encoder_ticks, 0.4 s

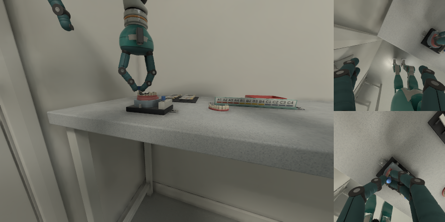R joints 146 34 -106 77 125 -76 135, 528 34 70, -1 0 -100, 32 -95 0, 5, tips 0 -14 145, 12 9 148, -12 7 146. L joints 162 -17 110 106 61 100 -146, 451 230 192, 0 0 -100, 0 -100 0, 126, tips 0 75 145, 12 -74 147, -12 -74 147. Torso joints 366. Base. Camera 186 -10 78, 96 -10 -24, -11 -99 0
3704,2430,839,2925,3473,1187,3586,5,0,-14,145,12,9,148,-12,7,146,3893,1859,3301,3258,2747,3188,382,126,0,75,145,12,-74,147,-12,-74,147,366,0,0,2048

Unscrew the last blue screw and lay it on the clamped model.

3650,2442,932,2934,3395,1144,3014,0,0,-5,141,12,-1,144,-12,2,144,3892,1859,3302,3257,2748,3188,382,126,0,75,145,12,-74,147,-12,-74,147,366,0,0,2048
